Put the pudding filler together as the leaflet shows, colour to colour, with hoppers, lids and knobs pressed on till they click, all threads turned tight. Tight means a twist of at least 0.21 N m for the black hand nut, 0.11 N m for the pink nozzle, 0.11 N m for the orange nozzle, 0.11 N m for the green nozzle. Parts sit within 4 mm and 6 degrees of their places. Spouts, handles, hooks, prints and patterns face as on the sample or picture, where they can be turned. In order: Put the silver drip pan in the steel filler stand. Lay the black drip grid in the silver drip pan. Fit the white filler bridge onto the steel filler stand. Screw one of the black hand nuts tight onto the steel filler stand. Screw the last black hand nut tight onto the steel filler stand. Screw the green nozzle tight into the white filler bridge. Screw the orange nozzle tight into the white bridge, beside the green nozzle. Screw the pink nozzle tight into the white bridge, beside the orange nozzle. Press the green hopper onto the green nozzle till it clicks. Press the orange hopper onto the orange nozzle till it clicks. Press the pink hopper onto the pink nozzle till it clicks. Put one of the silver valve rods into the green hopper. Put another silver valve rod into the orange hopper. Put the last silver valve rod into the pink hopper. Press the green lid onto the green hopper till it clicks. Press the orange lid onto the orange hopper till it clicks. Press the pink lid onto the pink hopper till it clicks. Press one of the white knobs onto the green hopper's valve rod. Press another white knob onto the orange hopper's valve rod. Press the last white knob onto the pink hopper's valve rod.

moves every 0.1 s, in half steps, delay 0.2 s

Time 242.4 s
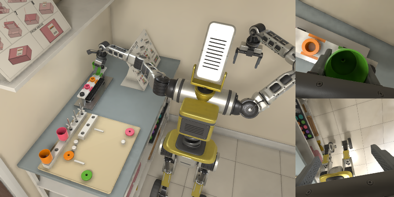C545 R641715534500600500594500466110e679674476 L410781601462592505512499599056e492735562

hold
hold
L498526501
L501518502
L501512502
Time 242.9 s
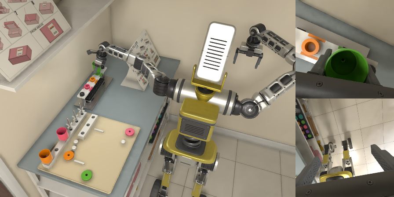C545 R641716534500600500594500466110e680674476 L410781601462592505512499599056e492735562

L501506502
L500504500
L500504500499500498514
hold
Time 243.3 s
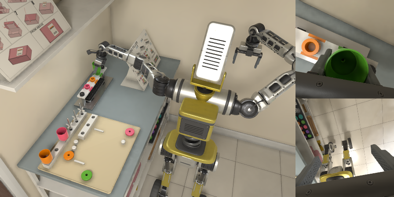C545 R641715535500600500594500466110e679674476 L410781601462593505512500599056e492735562

L500502500500500500500
hold
L502494499
L500476500
